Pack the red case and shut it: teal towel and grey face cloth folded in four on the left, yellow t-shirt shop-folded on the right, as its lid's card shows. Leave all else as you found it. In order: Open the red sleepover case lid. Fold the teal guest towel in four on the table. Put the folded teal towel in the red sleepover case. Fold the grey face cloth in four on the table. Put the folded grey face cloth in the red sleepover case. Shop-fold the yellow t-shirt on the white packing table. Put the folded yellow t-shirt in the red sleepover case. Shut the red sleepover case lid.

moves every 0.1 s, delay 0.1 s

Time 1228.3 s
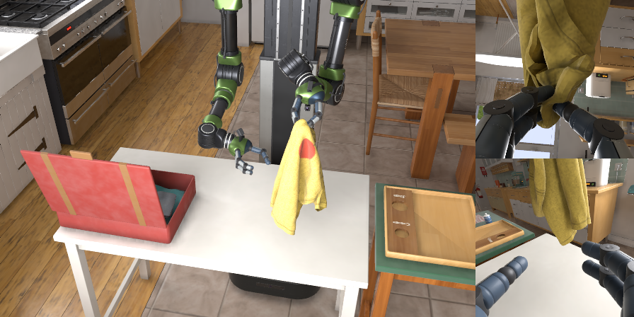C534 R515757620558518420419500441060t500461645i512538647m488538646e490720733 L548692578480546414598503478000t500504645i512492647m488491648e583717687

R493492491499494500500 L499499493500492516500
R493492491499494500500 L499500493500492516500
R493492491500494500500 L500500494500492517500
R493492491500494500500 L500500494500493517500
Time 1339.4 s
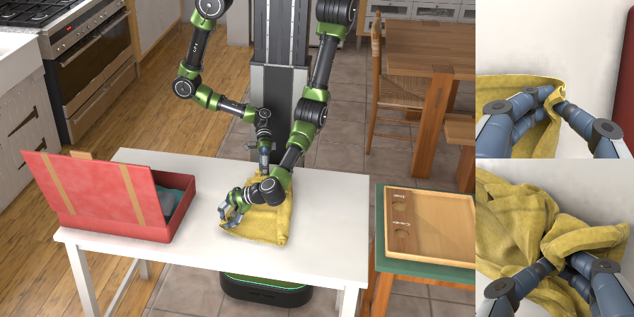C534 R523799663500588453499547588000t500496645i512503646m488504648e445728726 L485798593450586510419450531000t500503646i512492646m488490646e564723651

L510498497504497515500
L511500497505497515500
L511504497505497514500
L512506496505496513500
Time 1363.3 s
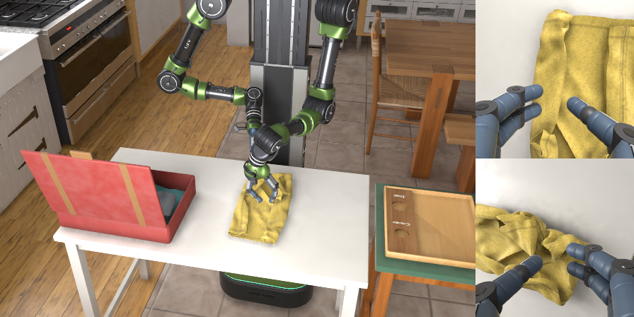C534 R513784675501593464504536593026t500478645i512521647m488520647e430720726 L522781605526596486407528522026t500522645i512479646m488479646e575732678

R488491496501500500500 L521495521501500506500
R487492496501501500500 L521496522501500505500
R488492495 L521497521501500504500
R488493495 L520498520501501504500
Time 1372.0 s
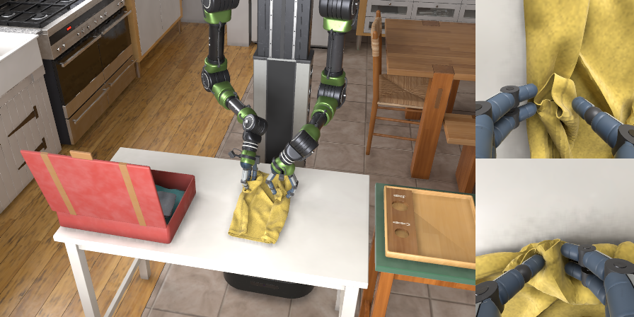C534 R507802654500600497537503593018t500481645i512514647m488517647e473732747 L538800636499600495403500524036t500527645i512473647m488474646e592734713

Rt500504501i500494500m500494500 Lt500495500i500505500m500505500
Rt500505500i500494499m500494499 Lt500495500i500505500m500505500
Rt500505500i500494500m500494500 Lt500495500i500505500m500505500
Rt500506500i500494500m500494500 Lt500495500i500505500m500505500
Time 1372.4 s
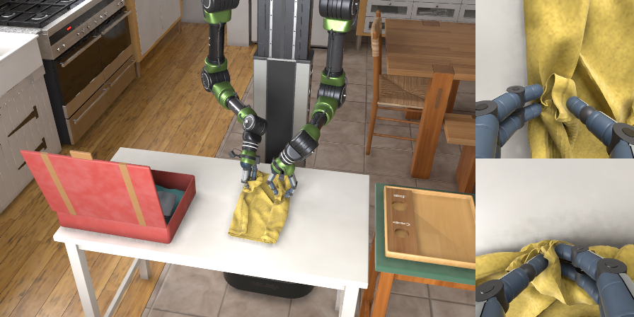C534 R507802654500600497537503593008t500485646i512508647m488511647e473732747 L538800636499600495403500524024t500521645i512479647m488479646e592734713

Rt500506500i500494500m500494500 Lt500495500i500505500m500505500
Rt500507499i500494499m500493499 Lt500495500i500505500m500505500
Rt500502498m500492498 Lt500495500i500505500m500505500
Rt500511496i500490496m500492497 Lt500495500i500505500m500505500
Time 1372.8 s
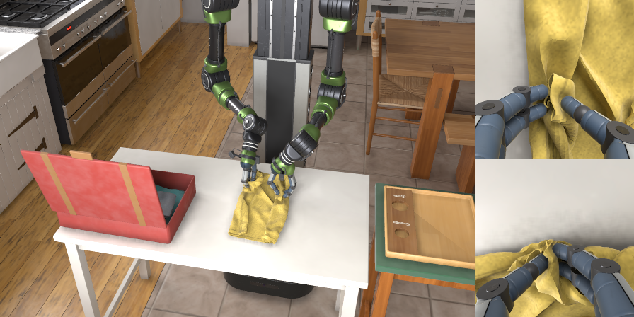C534 R507802654500600497537503593003t500487647i512506649m488508648e473732747 L538800636499600495403500524013t500515645i512485647m488485647e592734713

Rt500523489i500481491m500484492 Lt500495500i500505500m500505500
Rt500533481i500474485m500477486 Lt500495500i500505500m500505500
Rt500534479i500472483m500475485 Lt500495500i500505500m500506500
Lt500495500i500505500m500506500
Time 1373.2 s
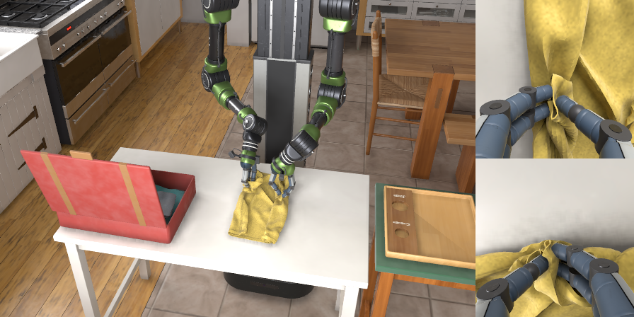C534 R507802654500600497537503593000t500488646i512504648m488505647e473732747 L538800636499600495403500524002t500509646i512491647m488490647e592734713

Lt500494500i500506500m500507499
Lt500493499i500506500m500508499
Lt500492497i500505498m500508497
Lt500479488i500515492m500519491
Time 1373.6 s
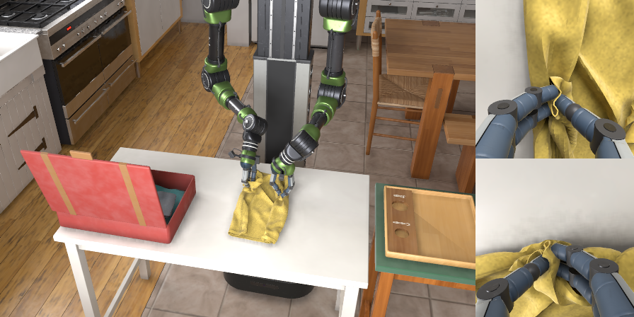C534 R507802654500600497537503593000t500489646i512504648m488505647e473732747 L538800636499600495403500524000t500507648i512495648m488491649e592734713

Lt500469480i500523487m500527485
Lt500466477i500526485m500530483
hold
Lt500468478
hold
Li500524486
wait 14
R500499501500500499500 L498498502
R500498501499500497500 L496497502500500499500
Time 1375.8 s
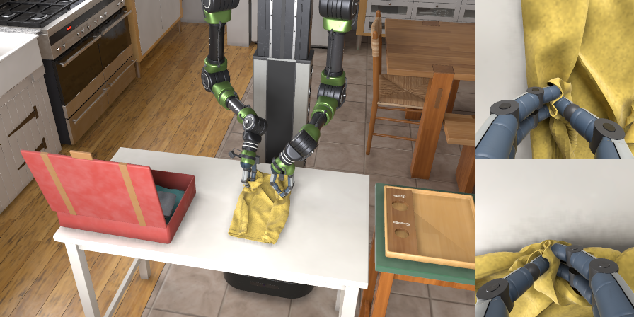C534 R507802654500600497537503593000t500489646i512504648m488505647e473732747 L538800636499600495403500524000t500505646i512497647m488492648e592734713

R499498501498500494500 L493495503
R498497502497500491500 L490493503499500498500
R498496502497500488500 L487492503499500497500
R498494502496500486500 L485493504499500497500
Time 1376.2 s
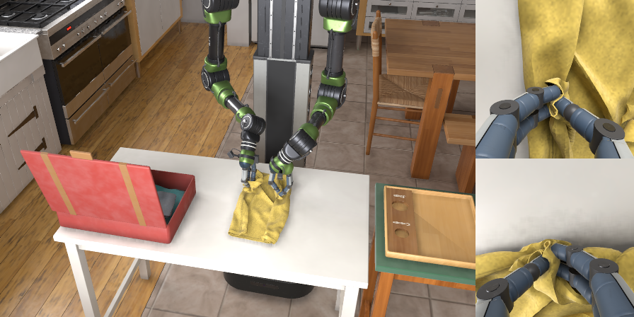C534 R507802654504600496537503593000t500489646i512504648m488505647e473732749 L537799637500600495403501524000t500505646i512497647m488492648e592734712

R498494502496500485500 L484495503499500497500
R498494502496500485500 L484497503499500497500
R498494502496500485500 L484499503499500497500
R498494502496500486500 L484501503499500497500
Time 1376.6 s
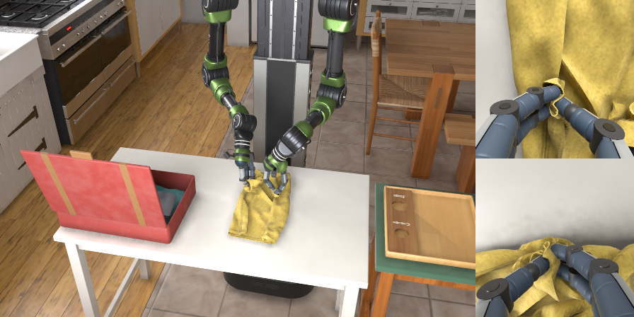C534 R506800655521597492537500593000t500489646i512504648m488505647e473730757 L531797637504600493403505524000t500505646i512497647m488492648e591734710

R499495503496500486500 L484503502
R499495503496500486500 L484504502500500498500
R499495503497500487500 L485506501
R499496502497500488500 L486507502
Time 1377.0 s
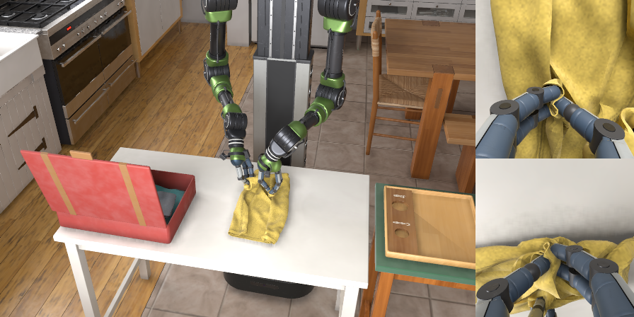C534 R506798655533594488537498593000t500489646i512504648m488505647e475729760 L527798638506600493403508524000t500505646i512497647m488492648e590734708

R499496501498501491500 L489507502
R500497501498501494500 L491505501
L495503501
R500499502499500498500
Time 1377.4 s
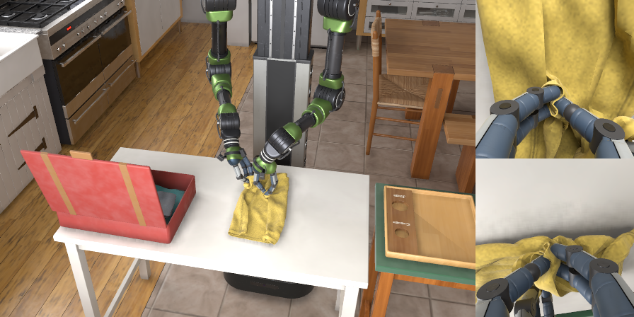C534 R506797655543589486537497593000t500489646i512504648m488505647e477729763 L523800638507600493403509524000t500505646i512497647m488492648e589734706

R500500501
R500500501
hold
hold
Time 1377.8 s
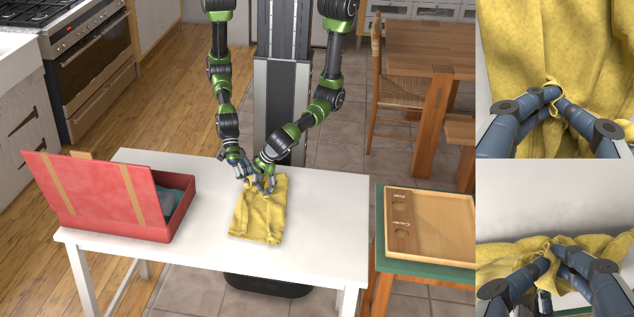C534 R506797655545588485537497593000t500489646i512504648m488505647e478728764 L523800638507600493403508524000t500505646i512497647m488492648e588734706

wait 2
Lt500472481i500521488m500526486
L500499501499500500500t500488492i500506495m500511493
L500498501t500508498i500489499m500494497
L500497501t500516500i500483500m500488499
L500496500t500518501i500481502m500487500
Lt500512501i500489501
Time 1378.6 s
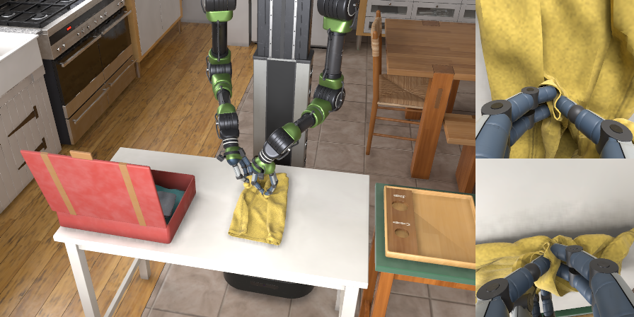C534 R506797655545588485537497593000t500489646i512504648m488505647e478728764 L523800638507599493403509524006t500512644i512490645m488487646e588734706

L500497500t500503500i500496500m500497500
hold
L500498501i500501500
hold
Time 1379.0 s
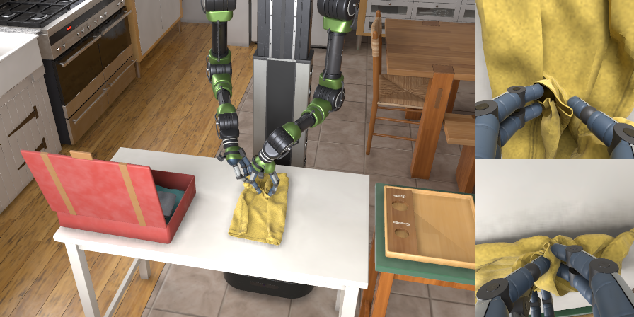C534 R506797655545588485537497593000t500489646i512504648m488505647e478728764 L522799638507599493403509524026t500522645i512479646m488479647e588734706

Lt500495498i500504499m500504499
Lt500491497i500507498m500508498
Lt500491497
Lt500496499m500504499
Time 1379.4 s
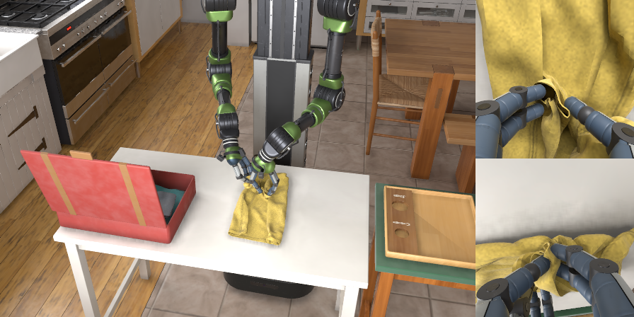C534 R506797655545588485537497593000t500489646i512504648m488505647e478728764 L522799638507599493403509524018t500517644i512483646m488483646e588734706

Lt500500501i500501500m500501500
Lt500502502i500499501m500499501
hold
Lt500502501i500499501m500499501
hold
L501496500
L501492500
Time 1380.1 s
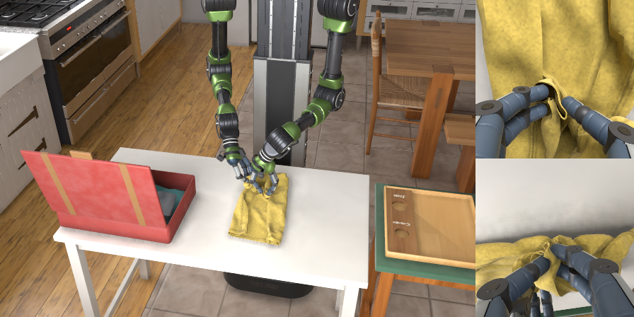C534 R506797655545588485537497593000t500489646i512504648m488505647e478728764 L522799638507599493403509524014t500516645i512485646m488485646e588734706

L501484500499500501500i500499500
L502477499499500502500m500499500
L504471496498499503500t500503501i500498501m500497501
L507469492498498503500t500505501i500496501m500495501
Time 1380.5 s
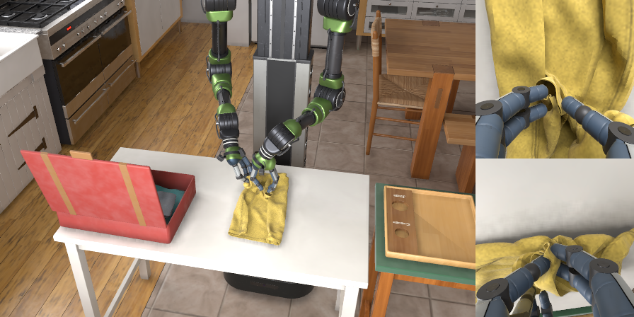C534 R506797655545588485537497593000t500489646i512504648m488505647e478728764 L523794638506599492403508524015t500516645i512484646m488484646e589734706

L510469488498496503500m500496500
L513470485498494503500
L515473482498492504500
L516475480497490504500
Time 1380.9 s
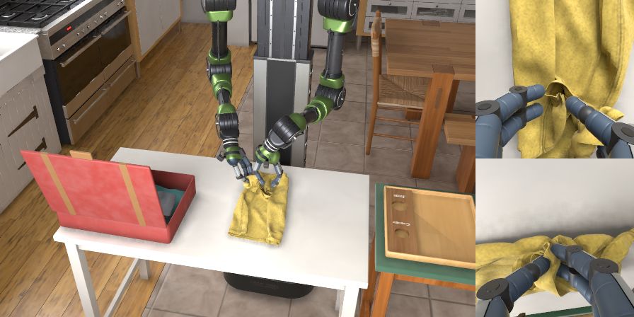C534 R506797655545588485537497593000t500489646i512504648m488505647e478728764 L526784633502599490402504518023t500521646i512481647m488480646e590734708

L517478477497488505500
L517481475497486505500
L517484474496485505500
L516487474496484505500
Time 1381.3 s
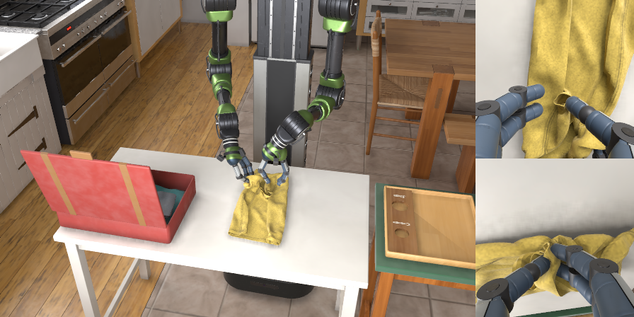C534 R506797655545588485537497593000t500489646i512504648m488505647e478728764 L530779627499599487400500507023t500521646i512480647m488480646e590734708

L514490477496485504500
L511493482497488504500
L507495489498492502500
L504497494
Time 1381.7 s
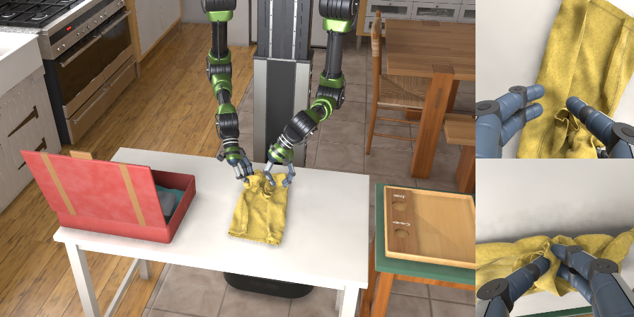C534 R506797655545588485537497593000t500489646i512504648m488505647e478728764 L534776620496599484400495492023t500521646i512480647m488480646e590734708

hold
hold
hold
R502498500501500502500
R503496500501499505500
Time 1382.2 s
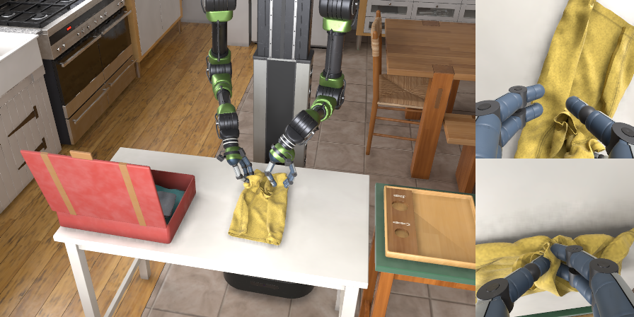C534 R506797655545588485537497593000t500489646i512504648m488505647e478728763 L535775618497598483401495490023t500521646i512480647m488480646e589734708

R506493499502499508500
R508492498502498512500
R510490496503498514500
R512490495503498517500
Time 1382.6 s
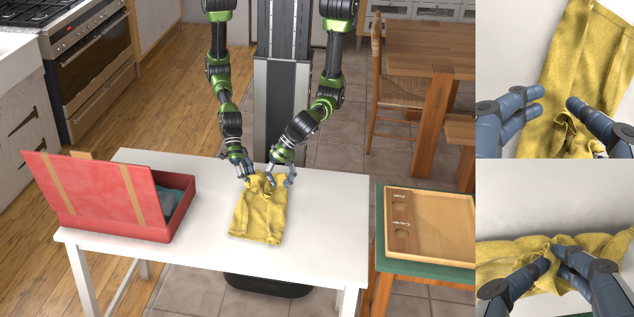C534 R507796655539591487536497593000t500489646i512504648m488505647e476729762 L535775618497598483401495490023t500521646i512480647m488480646e589734708

R513491494503498517500
R514493494503497518500
R515494493503497518500
R516496493503496518500
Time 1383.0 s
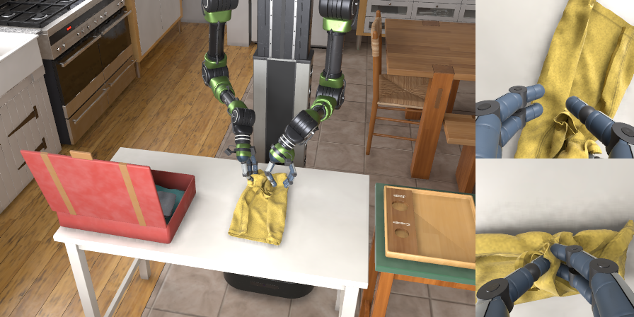C534 R510794653523597491534501594000t500489646i512504648m488505647e473731755 L535775618497598483401495490023t500521646i512480647m488480646e589734708

R517497493503496518500
R518497492503496518500
R518498492503496518500
R518499491503496518500
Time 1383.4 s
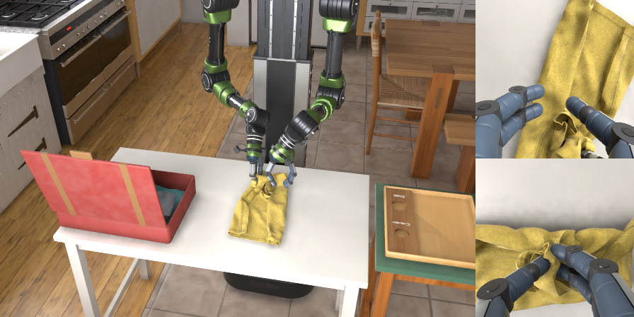C534 R515793651504600495530504595000t500490645i512504648m488505647e474733745 L535775618497598483401495490023t500521646i512480647m488480646e589734708

R518501491504496517500
R517503491504496515500
R514504493503497512500
R510504495502498509500
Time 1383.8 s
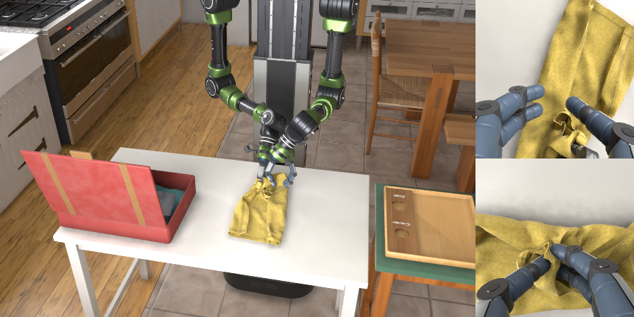C534 R520793648486599498525505597000t500490645i512503648m488504647e480734735 L535775618497598483401495490023t500521646i512480647m488480646e589734708

R506503497
hold
hold
hold
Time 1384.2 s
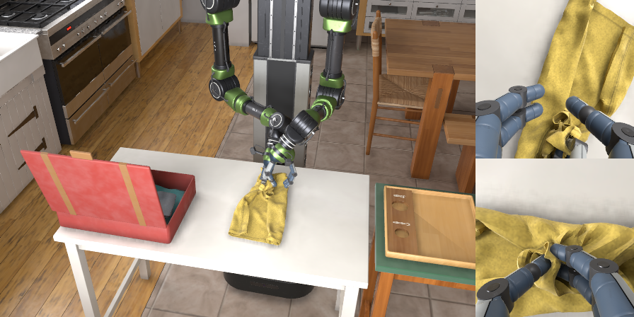C534 R522794647478598500523505597000t500490645i512503648m488504647e483734730 L535775618497598483401495490023t500521646i512480647m488480646e590734708

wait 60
R498500502500500499500
R495501503499500497500
R491502504498501494500
R487504506497501491500
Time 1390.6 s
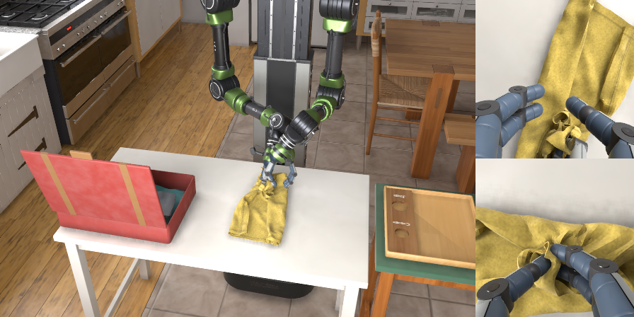C534 R522794647479598500523505597000t500490645i512503648m488504647e483734731 L535775618497598483401495490023t500521646i512480647m488480646e589734708

R484505507497501490500
R484505507497501489500
R484505507498501488500
R484506507498502488500
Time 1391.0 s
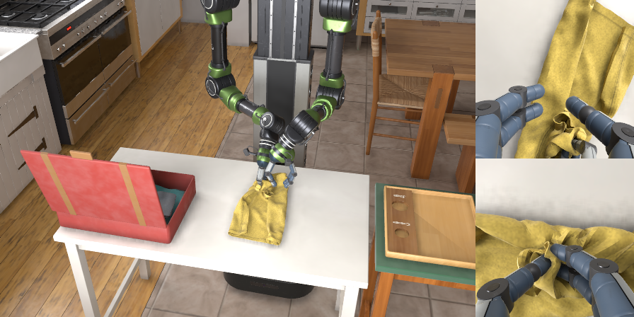C534 R518796648489599497524505597000t500490645i512503648m488504647e478734737 L535775618497598483401495490023t500521646i512480647m488480646e589734708

R484507507498502488500
R484508508498502489500
R485508507499501492500
R487509507499500495500
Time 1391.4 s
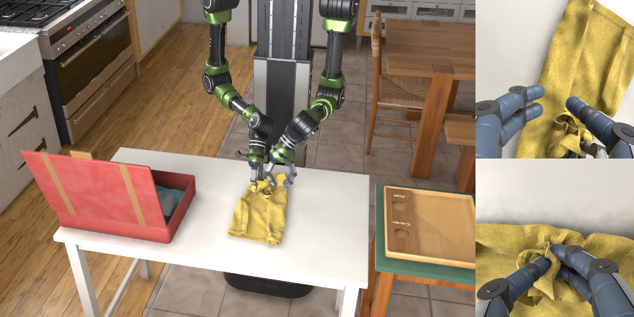C534 R513798650501600496527504596000t500490645i512503648m488504647e475733744 L535775618497598483401495490023t500521646i512480647m488480646e589734708

R489508506
R493507504
hold
hold
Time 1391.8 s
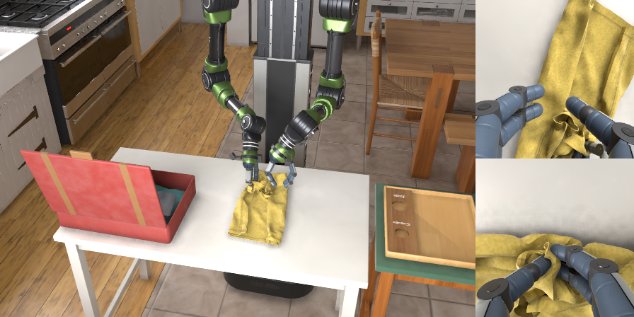C534 R510801652506600495527503596000t500490645i512503648m488505647e474732748 L535775618497598483401495490023t500521646i512480647m488480646e589734708

R499501501
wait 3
Rt500531481i500474484
R500499501t500520488i500485490m500487492
R500499501500501499500t500499497i500507497m500507498
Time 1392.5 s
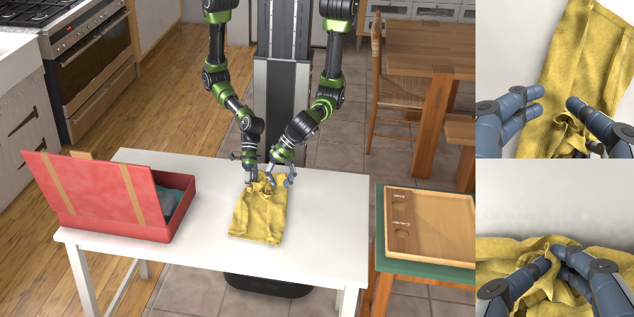C534 R509801652506600495527503596000t500490645i512503648m488505647e474732748 L535775618497598483401495490023t500521646i512480647m488480646e589734708

R500498501t500483500i500521499m500521500
Rt500479502i500524500m500523501
Rt500482502i500520501m500519501
R500498501t500493500i500509500m500508500
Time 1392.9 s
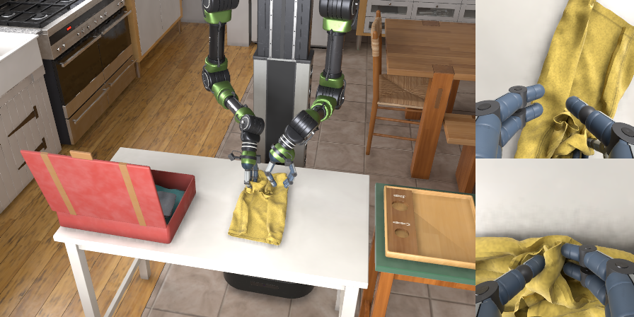C534 R509801652506600495527503596032t500474645i512523647m488524647e474732748 L535775618497598483401495490023t500521646i512480647m488480646e589734708

Ri500502500m500502500
hold
hold
hold
R500494501
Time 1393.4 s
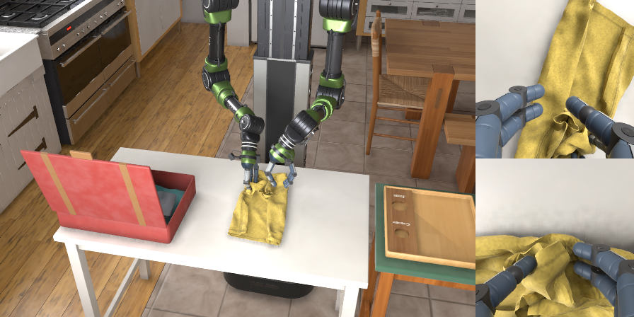C534 R509801652506600495528503596041t500471645i512528647m488528647e474732748 L535775618497598483401495490023t500521646i512480647m488480646e589734708

R501489502
R501480502
R501473503500500501500
R502469507500500502500
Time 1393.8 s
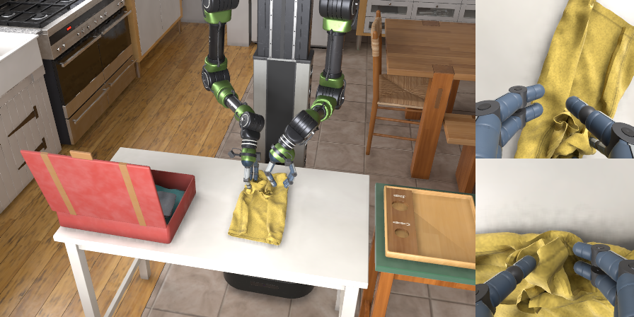C534 R509797652506600495528503596041t500471645i512528647m488528647e474732749 L535775618497598483401495490023t500521646i512480647m488480646e589734708

R503468512
R505471518500500503500
R506474523501500503500
R508478528502500503500
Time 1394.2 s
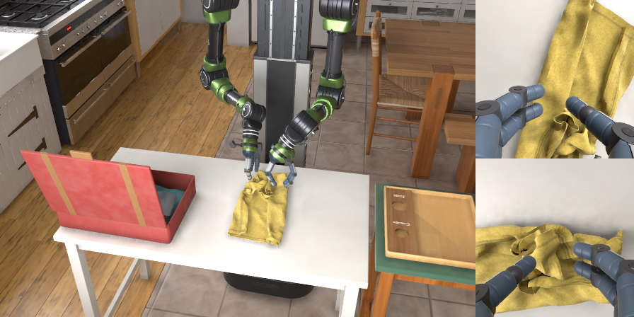C534 R510788655504600495527504596041t500471645i512528647m488528647e472731751 L535775618497598483401495490023t500521646i512480647m488480646e589734708

R509482530
R510486532503500502500
R510490532503500502500
R509493528503500502500
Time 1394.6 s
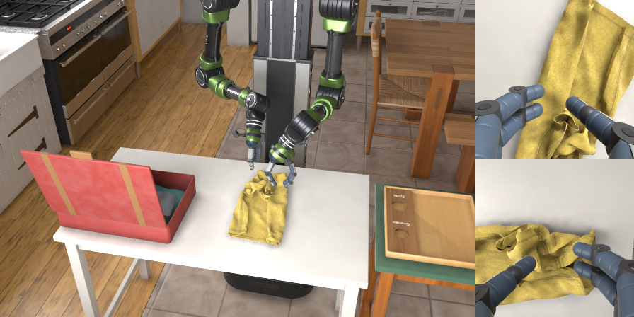C534 R513783664502600497527503596041t500471645i512528647m488528647e467730753 L535775618497598483401495490023t500521646i512480647m488480646e589734708

R508496523503500502500
hold
hold
hold
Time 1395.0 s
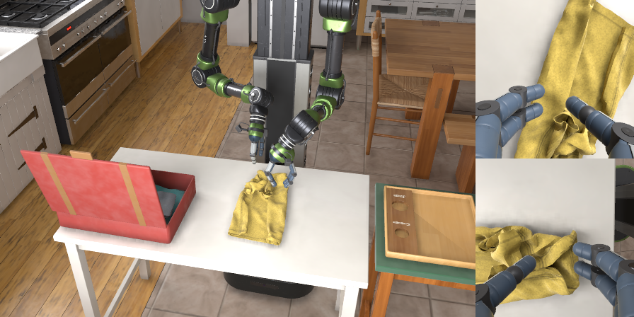C534 R515781671500600499527501596041t500471645i512528647m488528647e464730753 L535775619497598483401495490023t500521646i512480647m488480646e589734708

hold
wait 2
R501501501500502500500
R502503501500504499500
R504507500500508499500
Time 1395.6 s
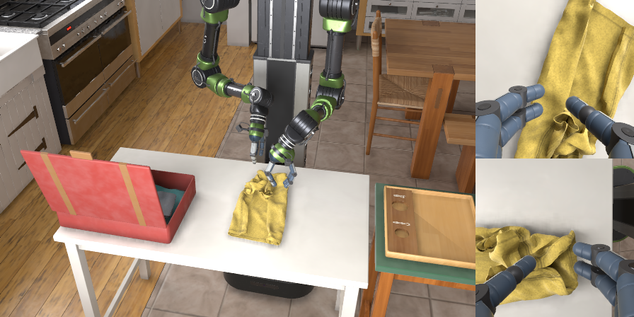C534 R515781671499600500528500596041t500471645i512528647m488528647e463730753 L535775618497598483401495490023t500521646i512480647m488480646e589734708

R506510499500511499500
R507513498500514500500
R507514498500516500500
R507516498500518500500
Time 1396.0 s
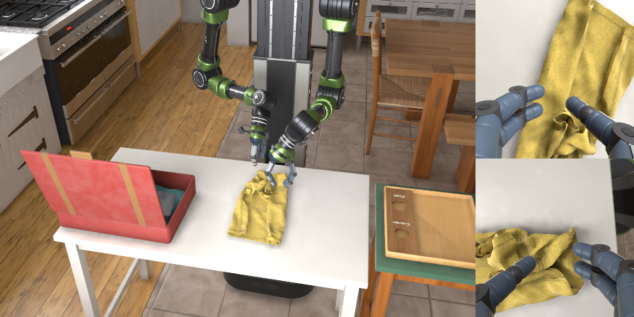C534 R517785671500600500539500592041t500471645i512528647m488528647e465730751 L535775618497598483401495490023t500521646i512480647m488480646e589734708

R507516498500518500500
R506516499500519500500
R506515499500518500500
R505514499500518500500
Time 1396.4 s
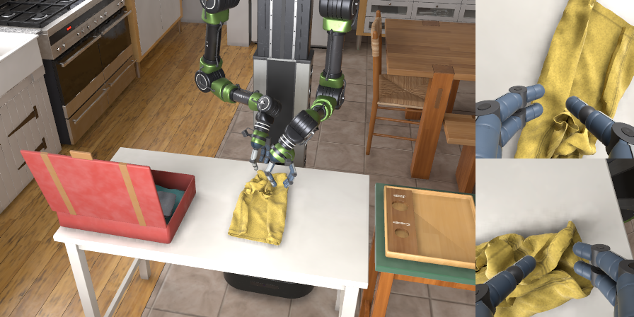C534 R519790670501600500556500583041t500471645i512528647m488528647e468732747 L535775618497598483401495490023t500521646i512480647m488480646e589734708

R505514499500518500500
R504515499500517500500
R504517500500515500500
R503519500500510500500
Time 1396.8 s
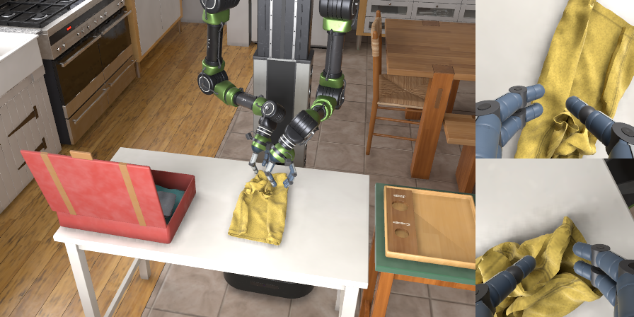C534 R520795669501600500572500570041t500471645i512528647m488528647e472733742 L535775618497598483401495490023t500521646i512480647m488480646e589734708

R502519501
R501516501
R500512501
R500508501
